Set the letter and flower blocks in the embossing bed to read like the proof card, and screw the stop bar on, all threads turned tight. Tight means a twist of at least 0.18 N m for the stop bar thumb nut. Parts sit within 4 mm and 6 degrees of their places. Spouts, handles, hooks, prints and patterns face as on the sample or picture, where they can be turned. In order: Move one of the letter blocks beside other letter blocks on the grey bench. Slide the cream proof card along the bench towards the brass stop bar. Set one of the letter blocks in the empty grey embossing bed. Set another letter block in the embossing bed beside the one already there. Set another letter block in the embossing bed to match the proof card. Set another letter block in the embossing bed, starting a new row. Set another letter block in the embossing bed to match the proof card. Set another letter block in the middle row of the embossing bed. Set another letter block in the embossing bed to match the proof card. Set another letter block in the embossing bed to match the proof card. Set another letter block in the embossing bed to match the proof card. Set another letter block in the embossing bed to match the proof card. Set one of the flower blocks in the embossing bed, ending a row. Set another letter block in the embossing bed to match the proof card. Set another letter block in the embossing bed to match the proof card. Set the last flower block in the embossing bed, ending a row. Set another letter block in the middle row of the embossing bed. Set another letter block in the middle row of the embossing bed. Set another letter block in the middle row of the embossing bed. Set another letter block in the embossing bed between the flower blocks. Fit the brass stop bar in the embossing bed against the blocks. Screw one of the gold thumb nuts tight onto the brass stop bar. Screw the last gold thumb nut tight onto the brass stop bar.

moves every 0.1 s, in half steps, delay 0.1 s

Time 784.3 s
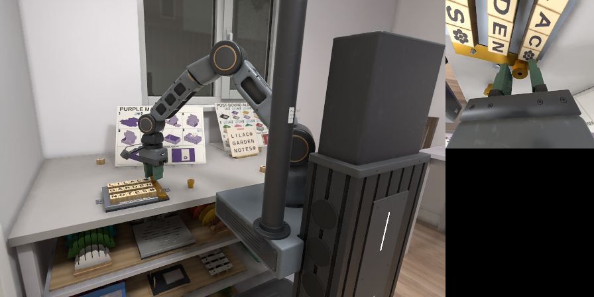C516 R441587455500600500412500548033e505485436

R500500500499390502500
R500500500499390502500
R502500501499394502500
R502500501502398501500
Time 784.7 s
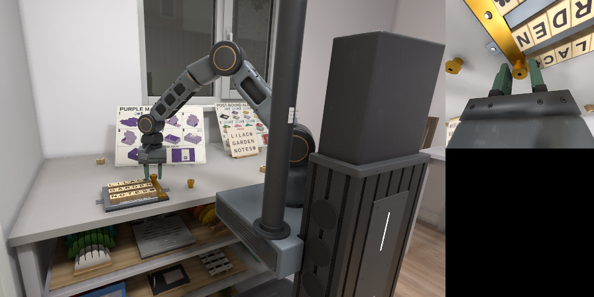C516 R441588455500600499404500471033e505485436

R500500500502436501500
R498500499500474500500
hold
R500500500500502500488
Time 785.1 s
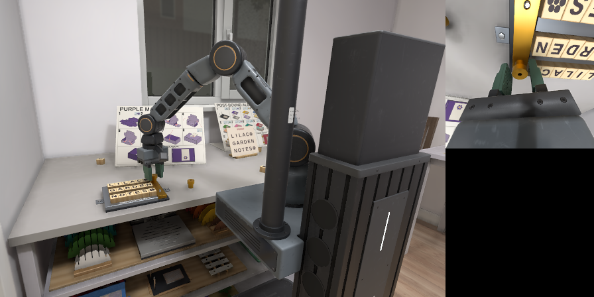C516 R441588455500600500429500430033e505485436

R502500501500502500500
hold
hold
hold
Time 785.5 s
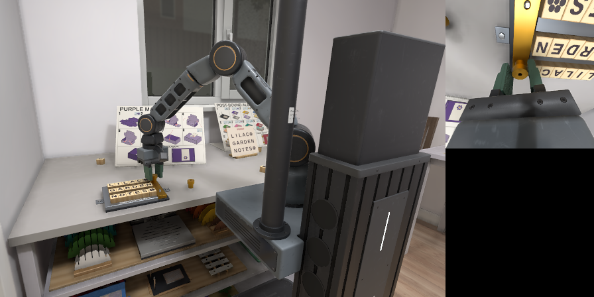C516 R441588455500600500429500430026e505485436

hold
R500500500500500500494
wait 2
R500500500500542500500
R500500500500582500500
R500500500500600500500
